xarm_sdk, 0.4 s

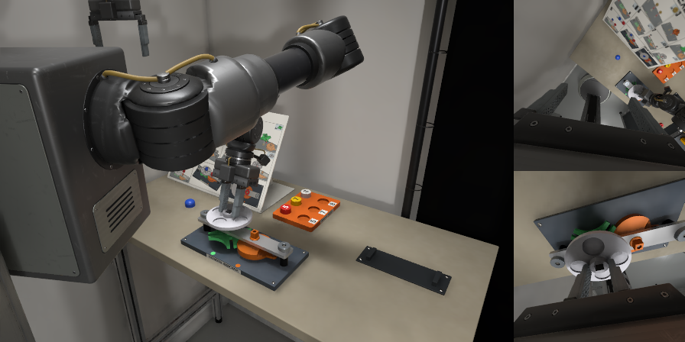R 412 -234 106, -31 16 -94, -47 -88 0, 32. L 539 50 470, 0 0 -100, 0 -100 0, 110. Base. Camera -363 -446 586, 89 16 -42, 17 -99 -2
right.set_servo_cartesian([411.6, -234.2, 106.5, 179.8, 20.2, -27.9])
right.set_gripper_position(244)
left.set_servo_cartesian([538.6, 50.2, 470.2, -180.0, 0.0, 0.0])
left.set_gripper_position(850)
base.move(0.0, 0.0, 0.0)

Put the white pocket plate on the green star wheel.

right.set_servo_cartesian([411.8, -233.4, 91.3, 179.8, 20.1, -28.4])
right.set_gripper_position(0)
left.set_servo_cartesian([538.7, 50.5, 470.2, -180.0, 0.0, 0.0])
